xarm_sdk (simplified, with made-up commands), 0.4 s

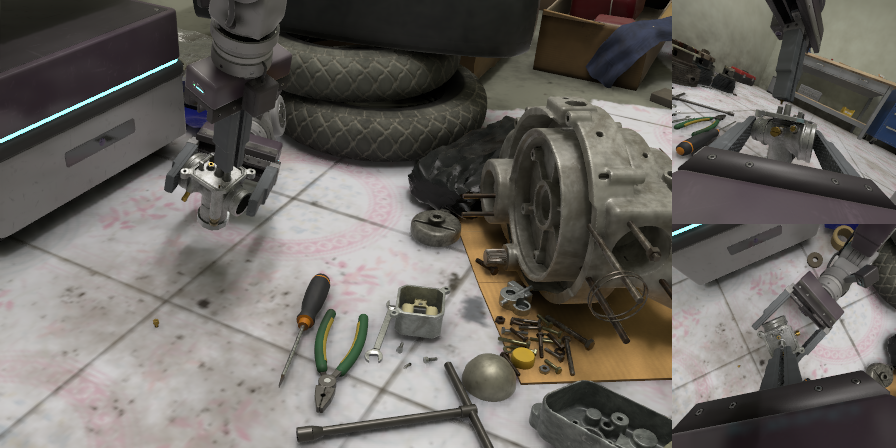R 488 -58 173, -27 16 -95, 23 97 9, 4. L 462 -60 117, 35 -93 5, -92 -34 21, 94. Camera 986 -717 598, -40 75 -53, 87 49 3
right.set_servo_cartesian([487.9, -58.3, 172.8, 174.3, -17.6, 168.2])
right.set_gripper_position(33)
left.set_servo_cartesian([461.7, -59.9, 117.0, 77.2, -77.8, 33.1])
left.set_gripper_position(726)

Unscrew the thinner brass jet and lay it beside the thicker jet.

right.set_servo_cartesian([490.4, -60.5, 179.9, 175.1, -17.4, 166.7])
right.set_gripper_position(2)
left.set_servo_cartesian([462.0, -59.7, 117.7, 76.9, -77.8, 33.4])
left.set_gripper_position(649)
